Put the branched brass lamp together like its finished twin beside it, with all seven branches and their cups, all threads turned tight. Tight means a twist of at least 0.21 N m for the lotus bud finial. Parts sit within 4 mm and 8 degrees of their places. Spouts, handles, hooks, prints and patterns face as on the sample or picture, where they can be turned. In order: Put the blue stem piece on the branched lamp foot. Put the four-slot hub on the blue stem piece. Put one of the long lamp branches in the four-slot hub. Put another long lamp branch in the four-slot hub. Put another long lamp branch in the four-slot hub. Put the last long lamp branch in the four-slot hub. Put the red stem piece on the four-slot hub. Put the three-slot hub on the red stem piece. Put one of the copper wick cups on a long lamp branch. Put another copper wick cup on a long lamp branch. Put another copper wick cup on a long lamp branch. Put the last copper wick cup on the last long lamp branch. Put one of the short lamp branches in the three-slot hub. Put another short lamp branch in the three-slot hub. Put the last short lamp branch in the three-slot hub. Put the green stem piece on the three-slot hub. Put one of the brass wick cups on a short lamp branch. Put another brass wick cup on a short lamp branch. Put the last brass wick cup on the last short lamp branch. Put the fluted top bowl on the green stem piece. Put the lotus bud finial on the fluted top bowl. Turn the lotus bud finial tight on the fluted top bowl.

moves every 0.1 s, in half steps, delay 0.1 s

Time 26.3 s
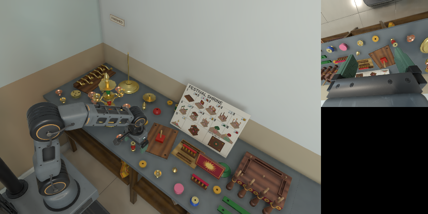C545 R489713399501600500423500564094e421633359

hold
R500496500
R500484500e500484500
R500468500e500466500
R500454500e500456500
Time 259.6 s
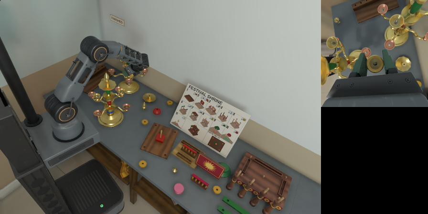C545 R462706536451576543566501575039e438626461

R451478601502540501500
R454484603502540501500
R457492606503542499500
R460500608503542499500
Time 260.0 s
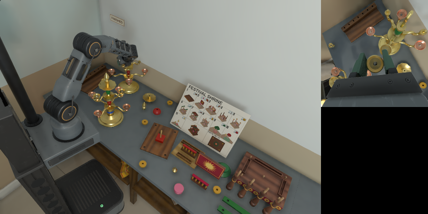C545 R452701557465575556585501553039e429625466

R468510610502540501500
R476522608500538500500
R484530603501534498500
R488532594503530499500
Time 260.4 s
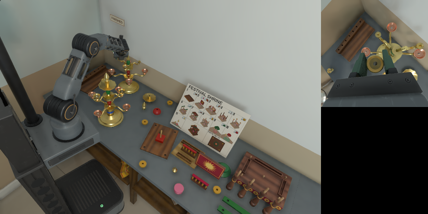C545 R445704580481575563596501528039e424630476

R495528571503524499500
R500520546503516499500
R501510523
R501504510
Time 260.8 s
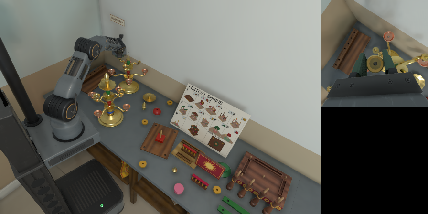C545 R443709593491574566599500513039e422640485

hold
hold
hold
R499502518
R497504535
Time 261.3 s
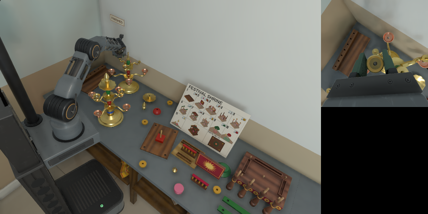C545 R443710594491574567599500513039e422642486

R495510541500502500500
R497512535
R498514520
R501518507502500501500
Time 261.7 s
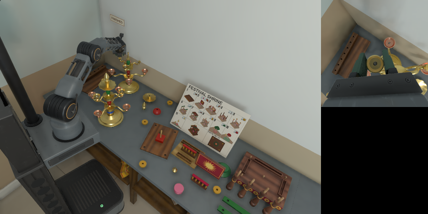C545 R443711601491574567599500512039e422649491

R500518500
R501516498500500500513
R500510500
hold
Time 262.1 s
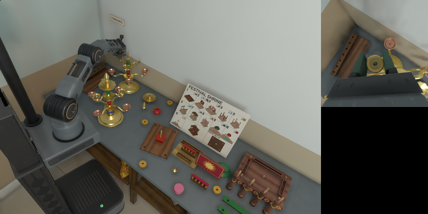C545 R443715602491574567599501512039e422652492

R500500500
hold
hold
hold
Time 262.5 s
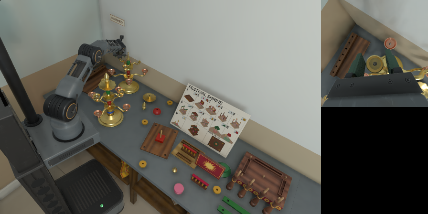C545 R443716602491574567599501513052e422652492

hold
R500478500
R499458497
R491452491500496500500
R478462478498492499500
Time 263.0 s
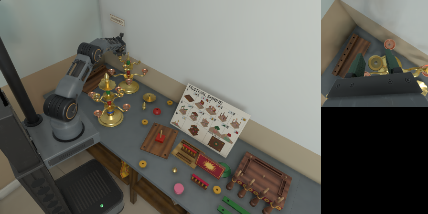C545 R442710602491574567599500513052e422650491

R456470459498486499500
R435476441498482499500
R421490428497480501500
R416504428499480502500
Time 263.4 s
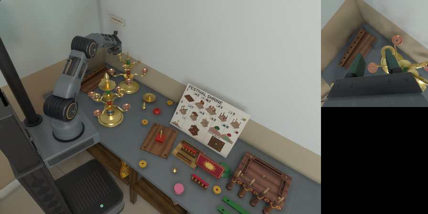C545 R432704592485574565597500523052e419638485

R416520430502478501500
R415534432502478501500
R415546434503478502500
R418552438503480502500
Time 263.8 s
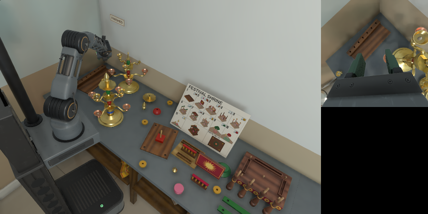C545 R416708579476574563593500536052e412627477

R421556440505480503500
R422558443505480503500
R424560444505480503500
R424562444505480503500
